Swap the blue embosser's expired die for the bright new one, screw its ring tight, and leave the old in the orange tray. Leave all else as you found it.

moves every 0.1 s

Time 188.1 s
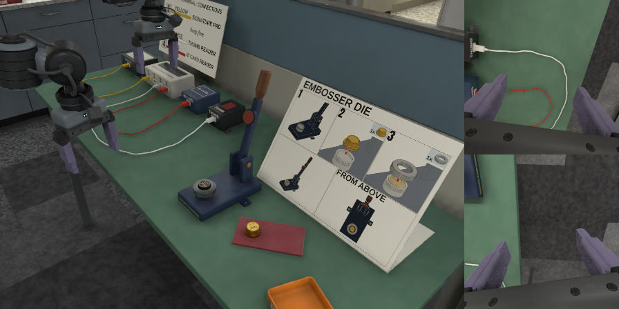C534 R425617421505600501438503422094e340548441 L447599506499599490423493437094e379549565

hold
B500500502
B501499507
B502498514
B503497522
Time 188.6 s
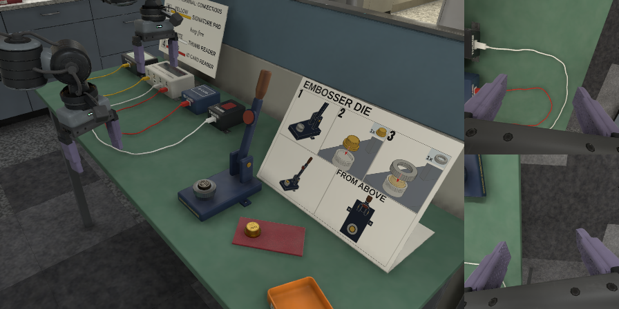C534 R427617423505600501440503420094e341548440 L447599508499599490424493435094e378549565

B505496529
B506495536
B506494542
B507494548
B508493553
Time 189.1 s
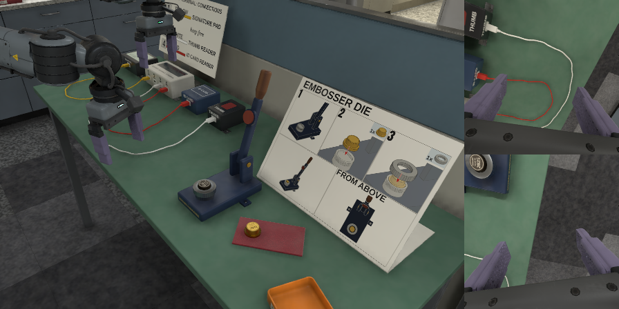C534 R438617431505600501451503413094e351548435 L446599518501599490434493425094e369549564

B509492559
B510492564
B511491568
B512491572
B512490575
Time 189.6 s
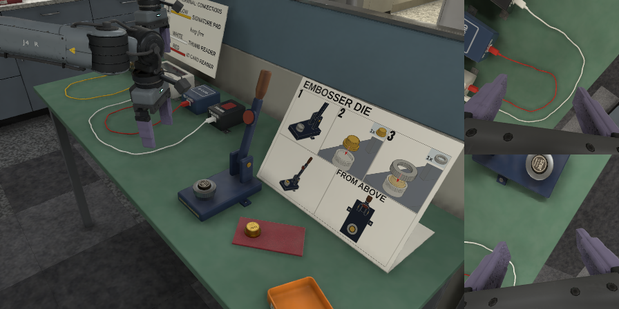C534 R457617450504600502478503403094e370548431 L440599536503599490457493410094e355549560

B512490578
B512490580
B513490582
B513489583
B513489583
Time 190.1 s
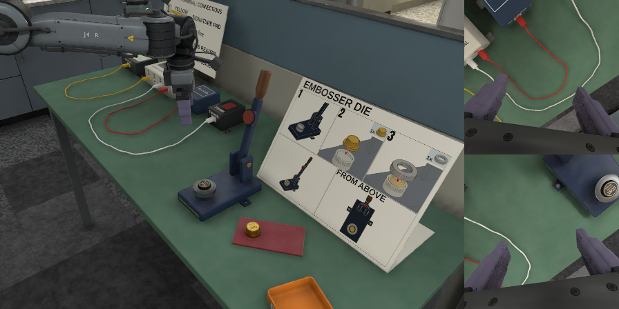C534 R471617477503600504509503400094e393548432 L428599554506599492487493401094e340549550

B513489582
B513490581
B513490579
B512490577
B511490574
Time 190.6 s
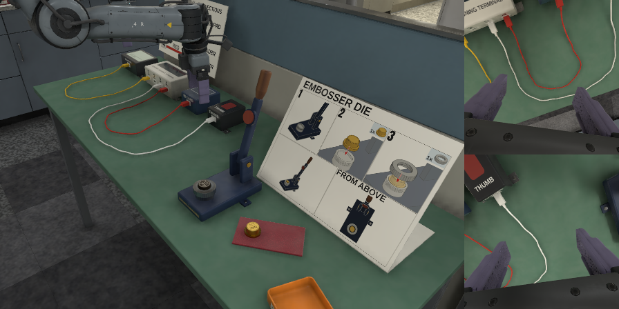C534 R475617507502600504539503408094e415548440 L412599567509599494518493402094e329549537

B511491570
B511492567
B510492563
B509492557
B508493551
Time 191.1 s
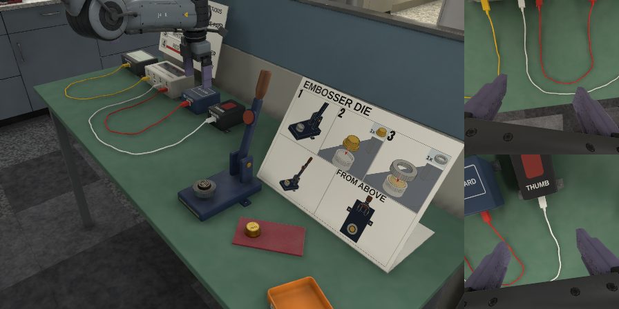C534 R472617530501600505559503420094e431548452 L396599573510599496541493409094e323549523

B507494546
B506495540
B505496533
B504497526
B503497519
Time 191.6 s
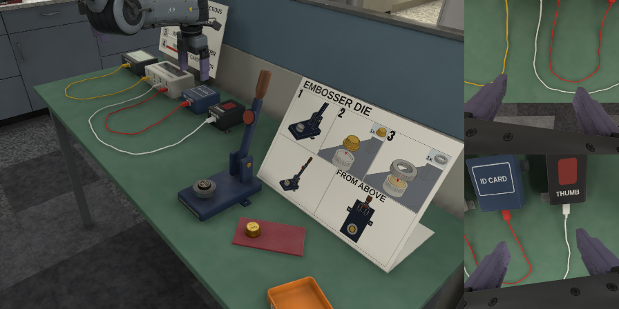C534 R468617542500600505570503428094e438548460 L387599575510599498553493415094e321549516

B501498512
B500499505
hold
hold
hold
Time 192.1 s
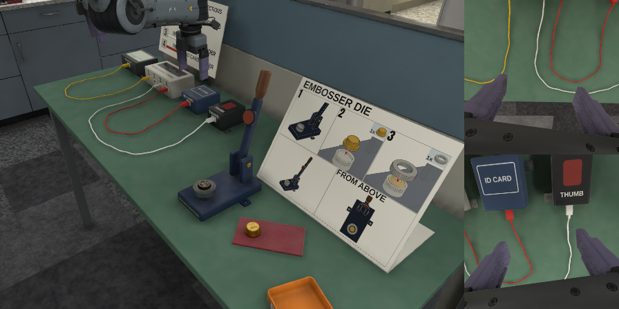C534 R468617543500600505571503429094e439548461 L386599575510599498554493416094e320549514

R500504500e500504500 L500504500e500504500
R500512500e500512500 L500512500e500512500
R500520499e500519500 L500520500e501519499
R500524500e502521500 L500524500e503521497
R500525500e502520500 L500525500e503521497
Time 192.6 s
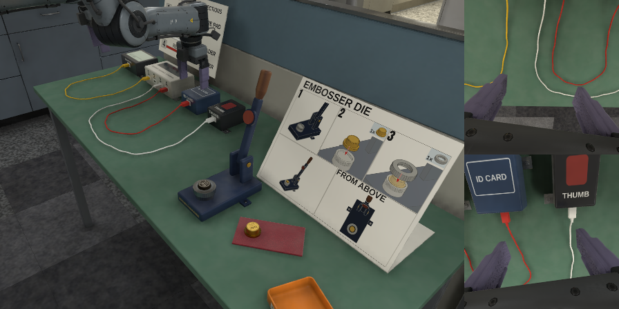C534 R468626543500600505571503429094e439555461 L386608575510599498554493416094e321556513

R500523500e501520500 L500522500e501520499
R500521500e500520500 L500520500e500520500
R500516500e498521500 L500516500e497520503
R500508500e497516500 L500509500e495515505
hold
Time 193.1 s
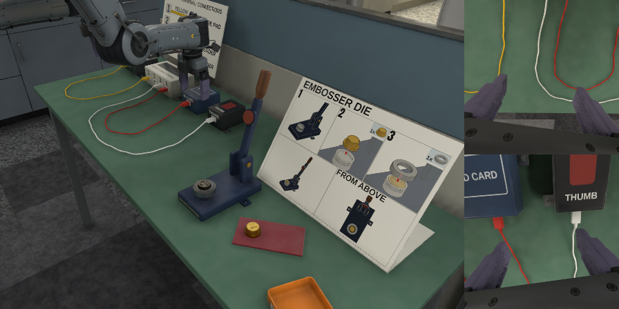C534 R468635543500600505571503429094e439565461 L386617575510599498554493416094e320567514

hold
hold
hold
hold
hold
Re509497502
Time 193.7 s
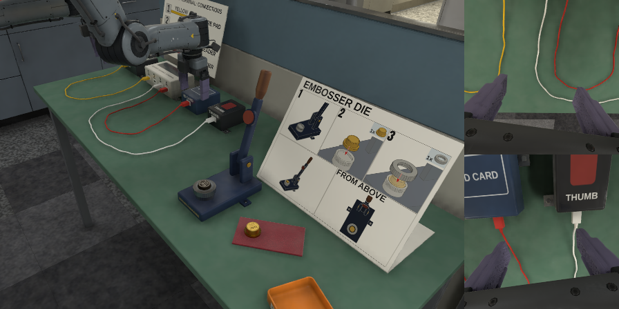C534 R467635543500600505571503429094e439565461 L386617575510599498554493416094e320567514

Re515494504
Re515493504
R501500494500502500500
R501499485500505500500
R501498472500513500500
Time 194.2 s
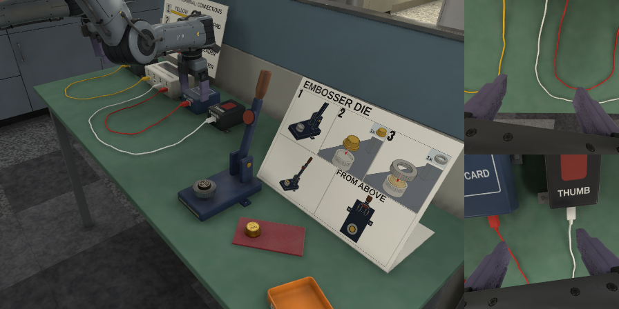C534 R468634539501600505566503425094e443565459 L386617575510599498554493416094e320567514

R503497460501523500500
R503497457502533499500
R503498460502541499500
R503498467503544500500
R503498472504545500500
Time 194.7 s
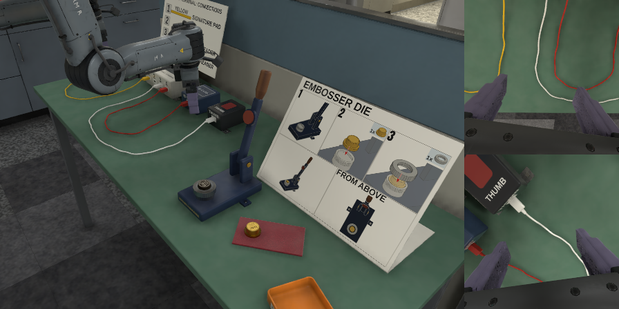C534 R470632518506600508501508400094e428572440 L386617575510599498554493416094e320567514

R503498475505545499500
R503498477505545499500
R503498479506545500500
R502498480507544501500
R502498479507544501500
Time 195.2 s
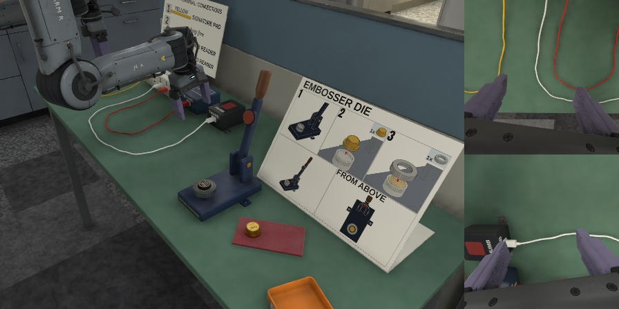C534 R471631506513599510425517436094e421573424 L386617575510599498554493416094e320567514

R502498479508544501500
R502498479509544501500
R502499478509544502500
R503498477510544502500
R503498475510544502500
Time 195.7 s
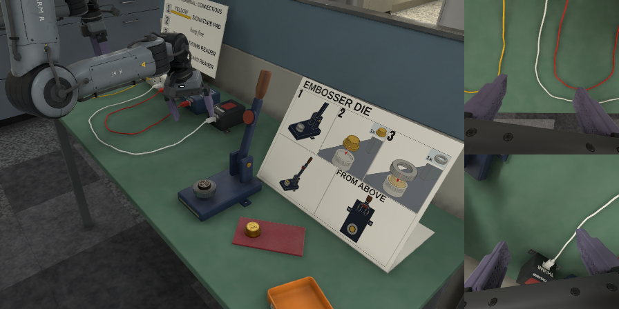C534 R472630494521597514403518518094e413571411 L386617575510599498554493416094e320567514

R503498468511543502500
R504497462511542502500
R505497457510535502500
R508498453508527502500
R508500452506526504500
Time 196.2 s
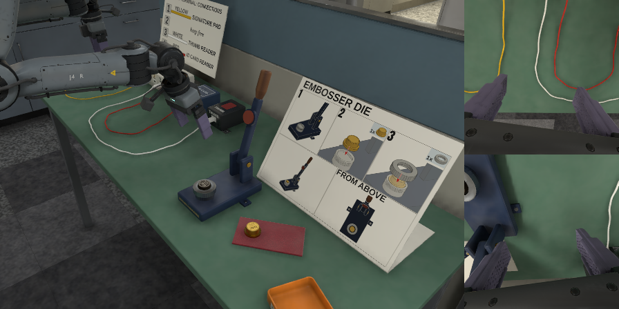C534 R475629470526595515436505577094e389566410 L386617575510599498554493416094e320567514

R508502455504529508500
R507503464503534511500
R506503473502540513500e506506523
R506503478501543513500e517508506
R506504480500543513500e521509498
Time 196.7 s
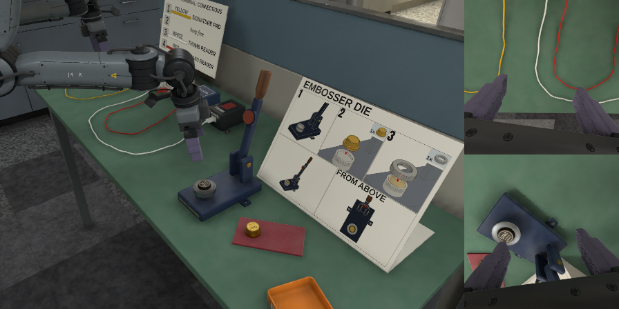C534 R478630453512599507504493600094e383567428 L386617575510599498554493416094e320567514

R507505477499542511500e523509495
R509505473497541510500e524508495
R508504476498531507500e520506498
R508504479498517504500e513504500 L500500500
R504503488499507502500e506502501
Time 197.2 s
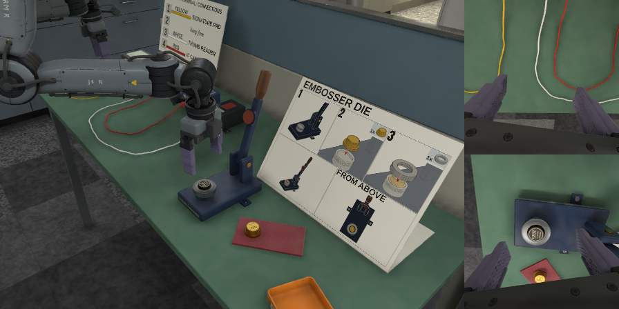C534 R482633441500600500557500582094e393570427 L386617575510599498554493416094e320567514

hold
hold
R500507498500501500494
R500515495500502500482
R500524495500504500500
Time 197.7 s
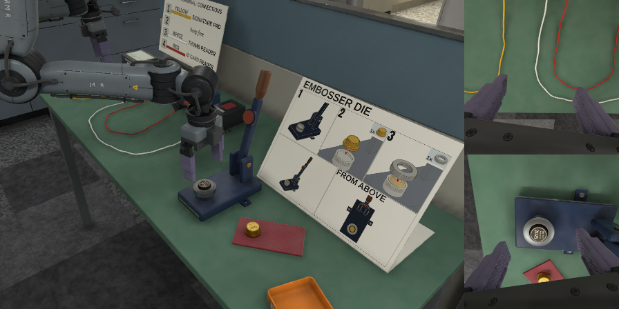C534 R482637439500600500559500581094e394571429 L386617575510599498554493416094e320567514

R500529494500505500500
R500528496
R500525498
R500518500
R500512500
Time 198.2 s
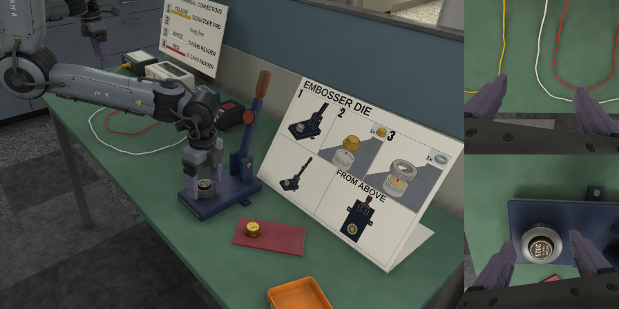C534 R482651438500600500562500579076e396571435 L386617575510599498554493416094e320567514

R500506499
hold
R500500500
R500500500500500500460
R500500500500500500460
R500500500500500500460
hold
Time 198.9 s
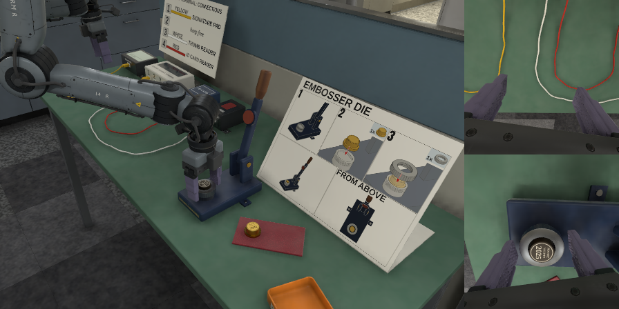C534 R482652437500600500562500579065e396571436 L386617575510599498554493416094e320567514

R500500501500500500460
R500500500500500500490
R500500500500500500490
R500500500500500500490
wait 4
R500500500500487500500
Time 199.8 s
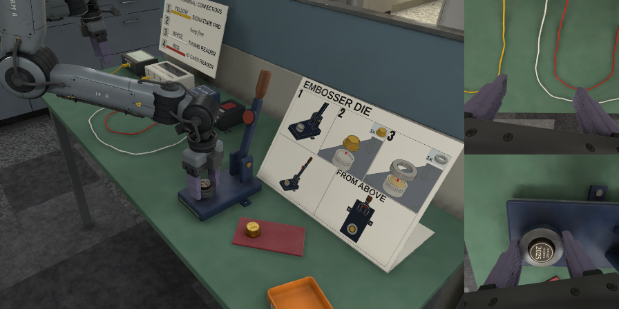C534 R482652437500600500560500580056e396571436 L386617575510599498554493416094e320567514

R500499500500472500500
R500499500500460500500
R500499500500452500500
R500499500500449500500
R500499500500449500500
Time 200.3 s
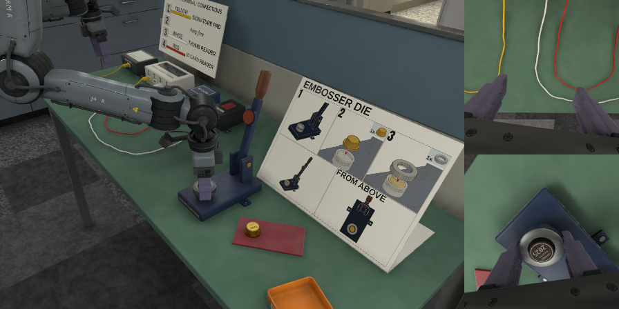C534 R482652438500600500481500598056e396571430 L386617575510599498554493416094e320567514

R500499500500448500500
R500499500500448500500
R500499500500449500500
R500499500500449500500
R500499500500449499500
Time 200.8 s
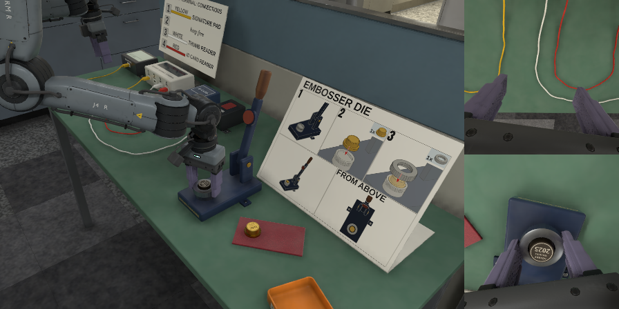C534 R482652438500600500408500538056e399571421 L386617575510599498554493416094e320567514

R500499500500449499500
R501499500499449499500
R501499500499448499500
R501499500500448499500
R501499500500449499500
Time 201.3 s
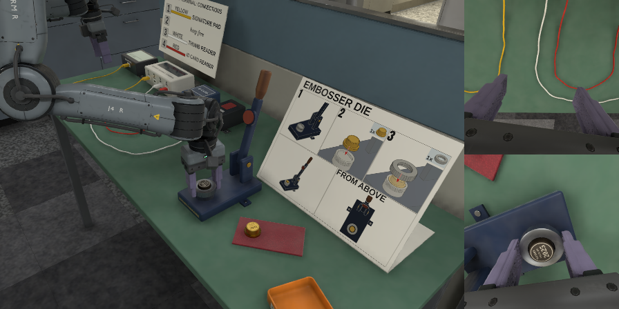C534 R482651438500600500417500444056e409570407 L386617575510599498554493416094e320567514

R501498500500449500500e525489468
R501498500500449500500
R501498500500448500500e528486470
R501498500500448500500
R501498500500449500500e528484476
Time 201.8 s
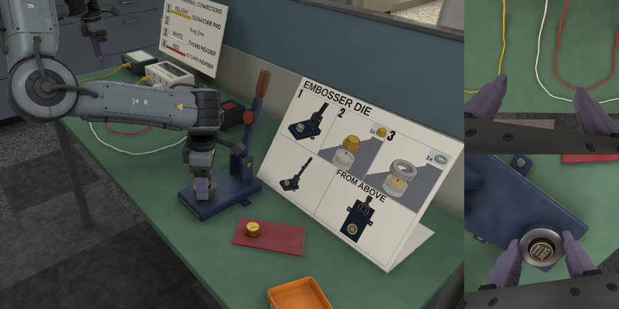C534 R482651438500600500501500400056e424562391 L386617575510599498554493416094e320567514

R501498500500449500500
R501498500500449500500e527483482
R501498500500450500500
R501498500500457500500
R501498500500467500500e515489493
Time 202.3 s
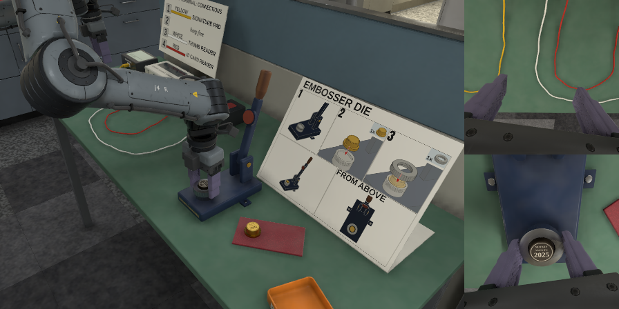C534 R482651437500600500574500433056e438554382 L386617575510599498554493416094e320567514

R501498500500482500500
R501498500500494500500
hold
hold
R501498500500500500511
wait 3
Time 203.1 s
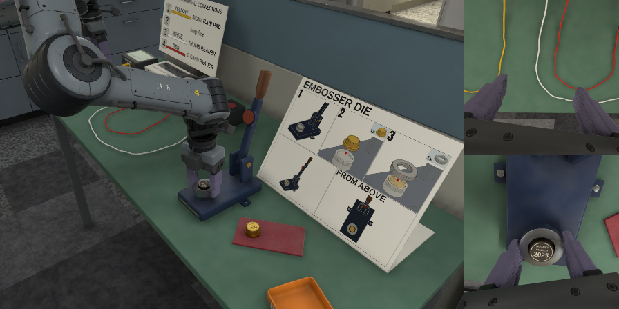C534 R482651438500600500584500446062e440552381 L386617575510599498554493416094e320567514

hold
hold
R498501500500507500500
R499501500500520500500
R500500500500534500500e483511507
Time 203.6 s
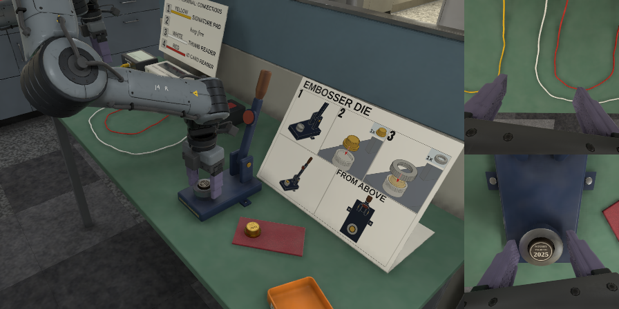C534 R482651437500600500571500430067e439553382 L386617575510599498554493416094e320567514

R500500501500544500500
R499501500500550500500e474517514
R500500500500551500500
R499500500500551500500e472517520
R500500500500551500500
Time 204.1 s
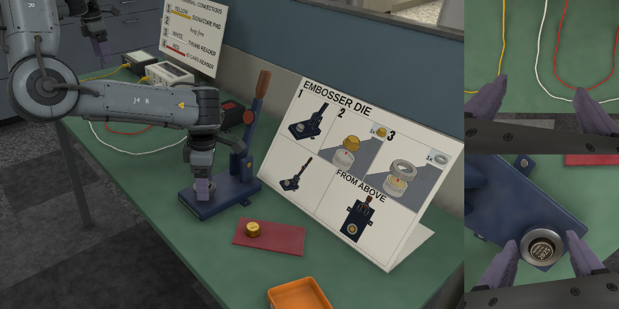C534 R482651438500600500484500401067e425562390 L386617575510599498554493416094e320567514

R500501500500551500500e471516527
R501500500499551500500
R499500500499551500500
R500500501500551499500e473510530
R500501500500551500500
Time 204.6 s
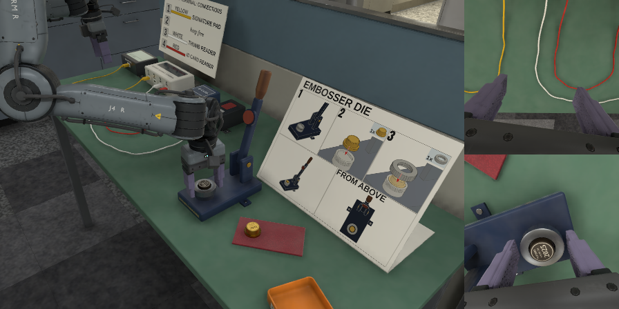C534 R482651437500600501409500459067e410569406 L386617575510599498554493416094e320567514

R500500500499551500500
R501499500499551499500
R501500500500551499500
R500500500500550500500
R501500501500550500500
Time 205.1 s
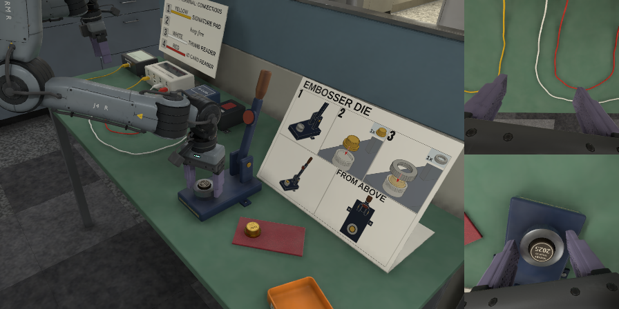C534 R482651438500600500415500553067e400571420 L386617575510599498554493416094e320567514

R500500500499551500500
R500500499499551500500
R500500500500550500500
R500500501500550499500
R500500500499551500500
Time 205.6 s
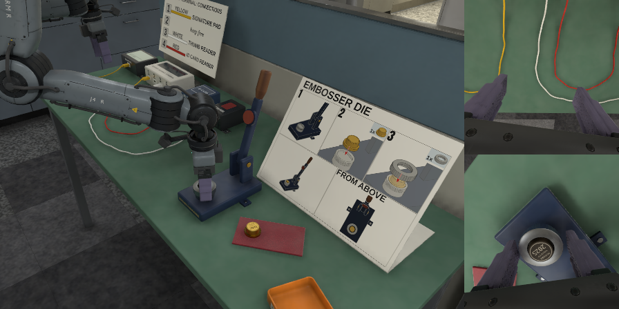C534 R482651438500600500497500600067e396571429 L386617575510599498554493416094e320567514

R500500499499551500500
R501500500500546500500
R500500500500538500500
R500501500500526500500
R500500500499511500500
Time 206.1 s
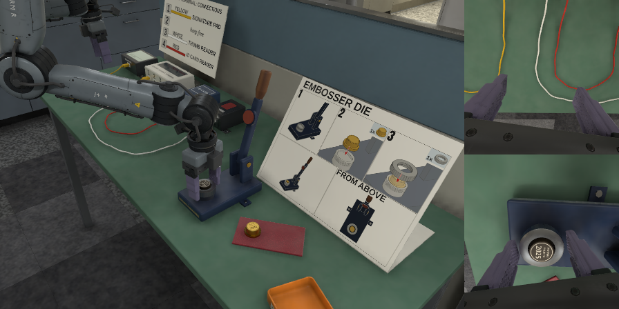C534 R482651438500600500562500578067e396571435 L386617575510599498554493416094e320567514

R500500500499502500500
hold
R500500500500500500460
R500500500500500500460
R500500500500499500460
hold
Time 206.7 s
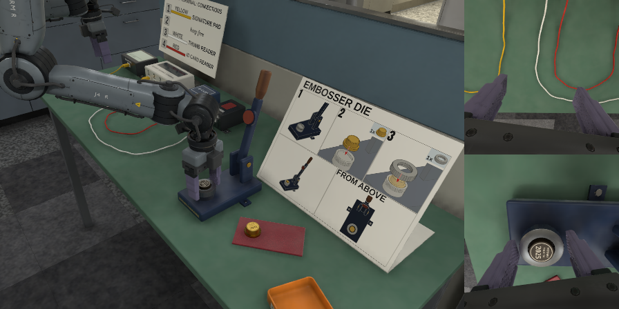C534 R482651438500600500562500578067e396571435 L386617575510599498554493416094e320567514

hold
R500500500500500500490
R500500500500493500490
R500499500500480500490
R500499500500466500500
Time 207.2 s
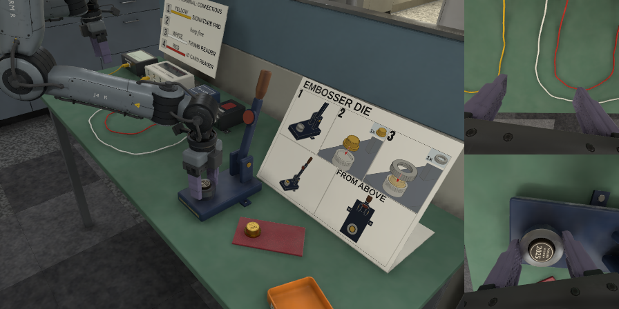C534 R482651438500600500550500586057e395571433 L386617575510599498554493416094e320567514

R500499500500456500500
R500499500500451500500
R500499500500449500500
R500499500500448500500
R500499500500448500500
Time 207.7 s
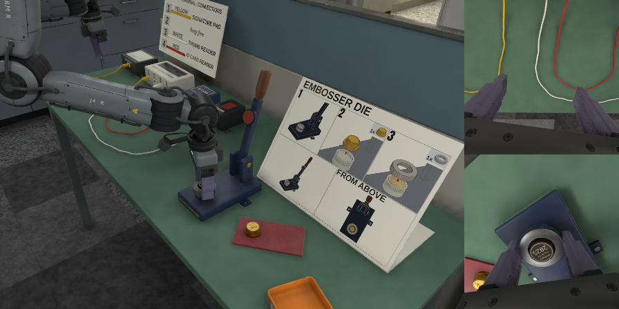C534 R482651438500600500462500592057e396571426 L386617575510599498554493416094e320567514

R500499500500449500500
R500499500500449500500
R500499500500449500500
R501499500500449500500
R501499500500449500500
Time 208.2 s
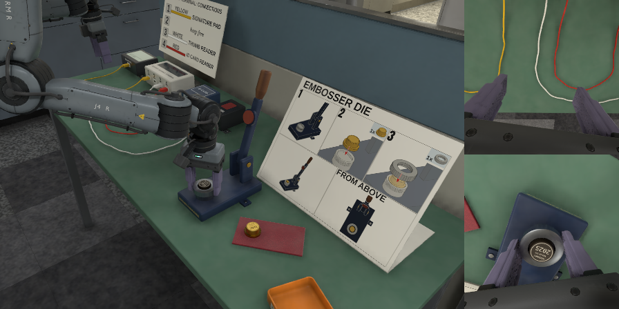C534 R482651437500600500402500519057e402571417 L386617575510599498554493416094e320567514

R500499500500449500500
R500499500499449500500
R500498500499449500500
R500498500500449500500e524490470
R500498500500449500500
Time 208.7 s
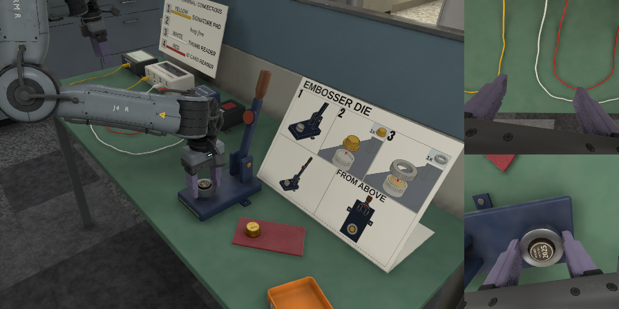C534 R482651437500600500429500429057e413568401 L386617575510599498554493416094e320567514

R500498500500449500500e527487471
R500498500500449500500
R500498500500449500500e528484476
R500498500500449500500
R500498500500449500500e527483483
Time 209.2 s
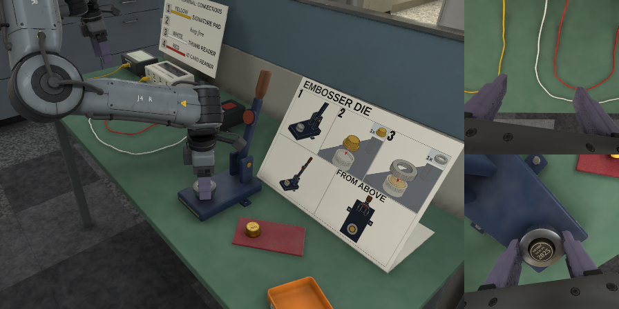C534 R482651438500600500510500401057e429559387 L386617575510599498554493416094e320567514

R500498500500449500500
R500498500500453500500e523486489
R500498500500461500500
R500498500500474500500
R500498500500489500500
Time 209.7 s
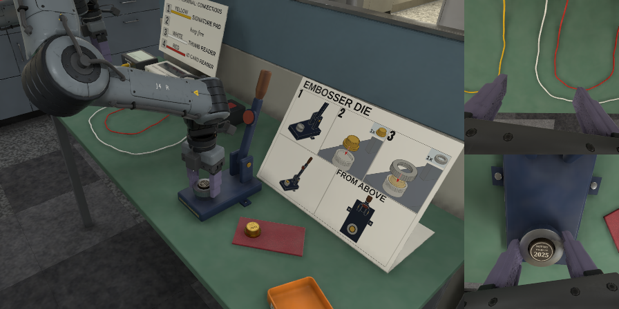C534 R482651438500600500583500445057e440552381 L386616575510599498554493416094e320567514

hold
hold
R500500499500500500500
hold
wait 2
R500500499500500500500
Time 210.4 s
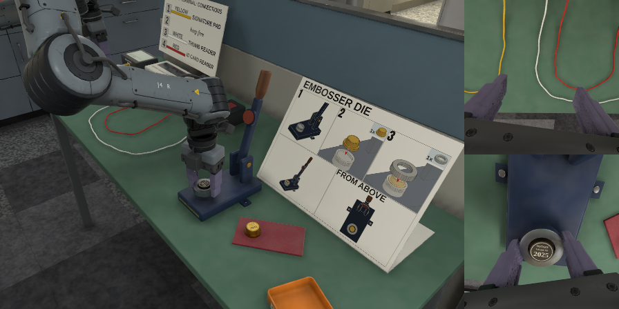C534 R482651438500600500585500448057e440552381 L386617575510599498554493416094e320567514

hold
hold
hold
R500500499500501500510
hold
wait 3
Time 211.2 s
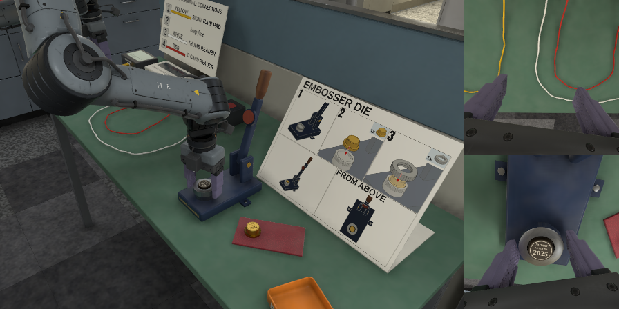C534 R482651437500600500585500448067e441552381 L386617575510599498554493416094e320567514

hold
R500500501500504500500
R500499501500516500500
R500498501500530500500
R501499501500541500500e480514510
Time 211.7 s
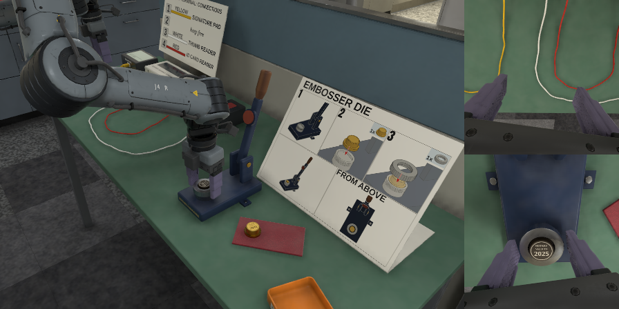C534 R482651437500600500570500429067e438553382 L386617575510599498554493416094e320567514

R500500500500548500500
R499501500500551500500e473517516
R500500500499551500500
R500500500499551500500e473517522
R501500500500551500500
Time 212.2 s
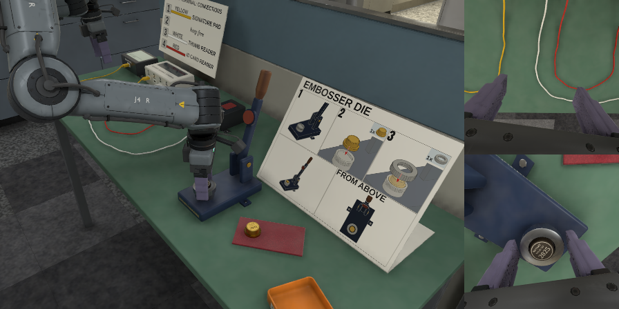C534 R482651438500600500482500402067e424563391 L386617575510599498554493416094e320567514

R500501500500551500500e472515527
R500500500500551500500
R500500501500551500500
R500500500499551500500e474509531
R500500500499551500500
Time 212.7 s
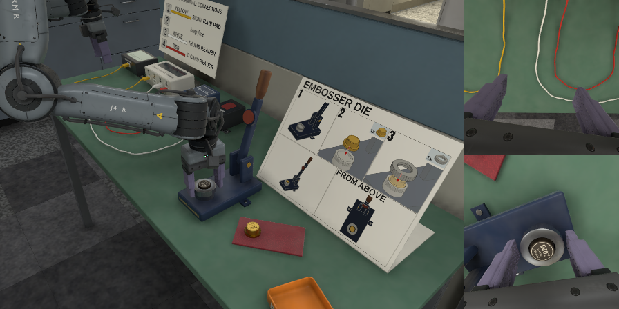C534 R482651437500600500408500461067e409570408 L386617575510599498554493416094e320567514

R500500501499551500500
R501500500499551499500
R501500500499550499500
R500500499500550500500
R501500500500551500500
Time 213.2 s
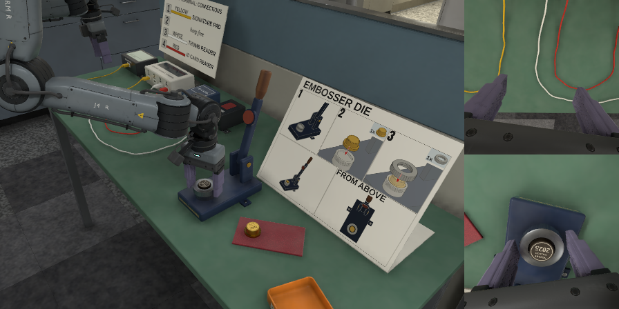C534 R482651437499600500416499554067e400571421 L386617575510599498554493416094e320567514

R500500501500551499500
R500500500499551499500
R500500499499550500500
R501500500500550500500
R500500501500551500500
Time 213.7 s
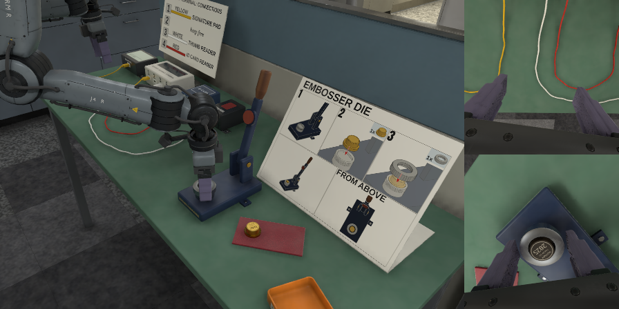C534 R482651438500600500499500600067e396571429 L386617575510599498554493416094e320567514

R499500500500549500500
R500500500499542500500
R501500500499532500500
R500500500500516500500
R499500500500504500500
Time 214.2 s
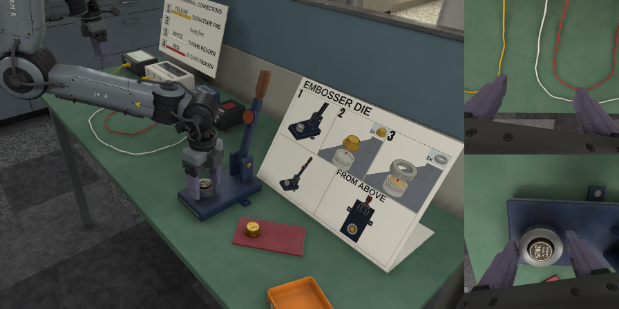C534 R482651438500600500562500578067e396571435 L386617575510599498554493416094e320567514

R500500499
R501500499500500500460
R501500500500500500460
R500500501500499500460
R500500500500499500460
